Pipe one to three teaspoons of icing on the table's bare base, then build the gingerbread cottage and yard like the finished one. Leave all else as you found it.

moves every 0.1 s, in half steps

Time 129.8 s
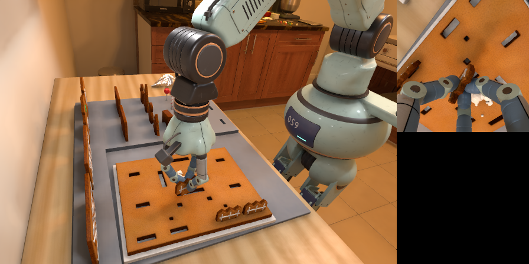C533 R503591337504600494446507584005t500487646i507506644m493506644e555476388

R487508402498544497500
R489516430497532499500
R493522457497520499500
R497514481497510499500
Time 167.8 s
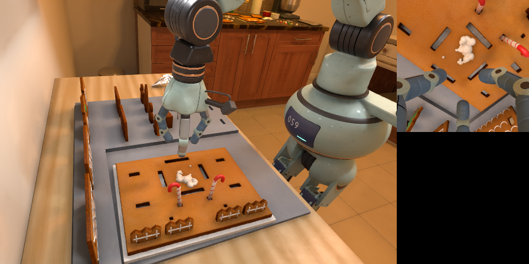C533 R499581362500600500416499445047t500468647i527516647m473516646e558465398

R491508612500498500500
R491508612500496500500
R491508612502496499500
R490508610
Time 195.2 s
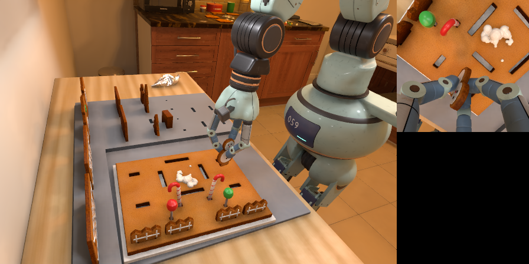C533 R527586361491599488450506587005t500486646i507506644m493506644e571453401

R539528457496530498500
R520526477496518498500
R508514490
hold
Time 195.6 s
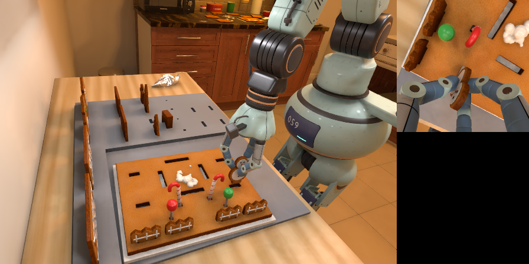C533 R532591354490599487464509593005t500486646i507506644m493506644e571455396

hold
R498502501500498500500
R499506503502496499500
R501508502
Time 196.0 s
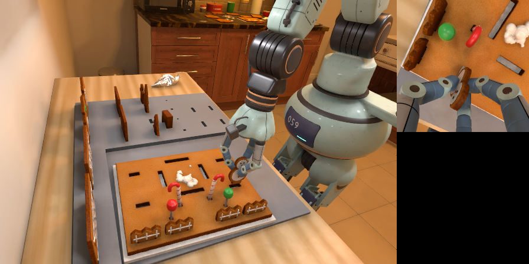C533 R532591355491599487463508593005t500486646i507506644m493506644e571456396

R500508500500498500500
hold
R500502500
hold
hold
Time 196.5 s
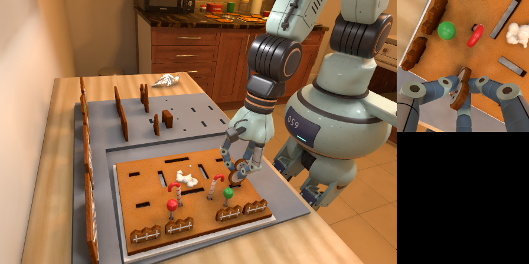C533 R532593355491599487462508592005t500486646i507506644m493506644e570456395

hold
R500504500
R500508500
R500510500
R498512501
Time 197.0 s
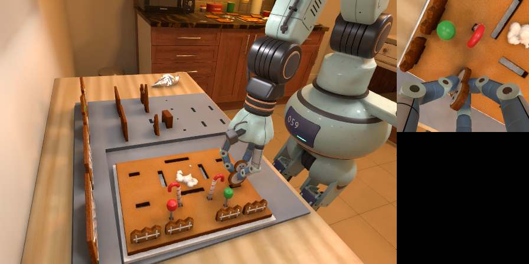C533 R532594355491599487462509592005t500487646i507506644m493506644e570457395

R500500500
hold
hold
hold
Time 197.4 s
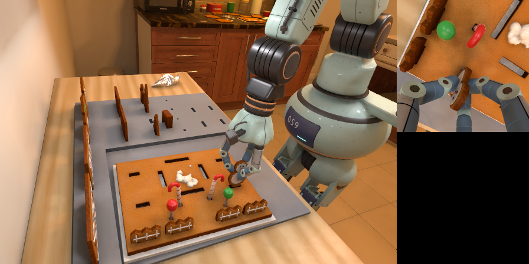C533 R532594354491599487462508592005t500487646i507506643m493506644e570457395

Ri495494497
hold
R500498500
R500496500
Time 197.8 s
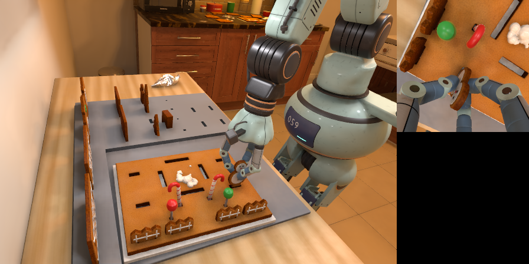C533 R532594355491599487462508592005t500487646i507506644m493506644e570457395

R498494501
hold
hold
R500504500
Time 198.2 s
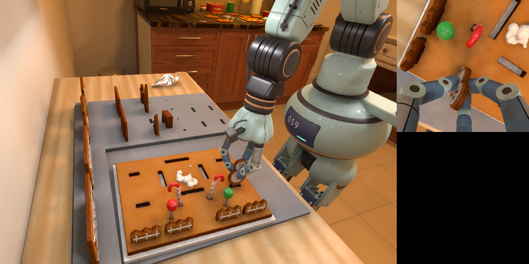C533 R532593355491599487462508592005t500487646i507506644m493506644e570457395

R500508500
R500510500
R500510500
R500510500
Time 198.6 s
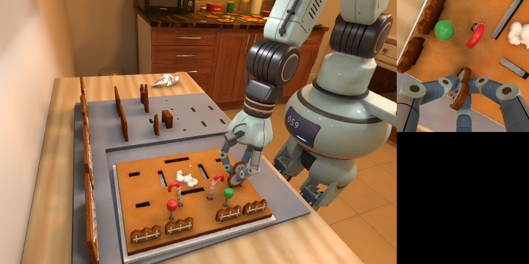C533 R532595355491599487462508592005t500487646i507506644m493506644e569458394

R500510500
hold
hold
Ri494495496m506494496
Rt500505497i498497497m502496497
